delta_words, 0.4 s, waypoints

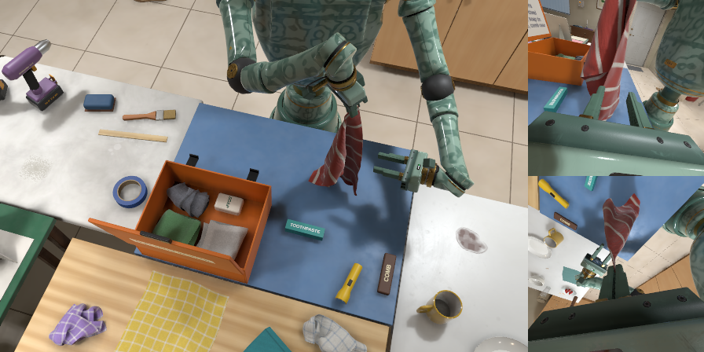R 203 958 703, 31 95 -2, -46 17 87, 2. L 311 1165 670, -91 17 38, 38 0 92, 39. Base. Camera 1368, -2 88 48, 100 2 0

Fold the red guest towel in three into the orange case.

R right 0 tipaway 0 close 2 L left 16 up 3 away 5 ccw 1 open 19 B500500500
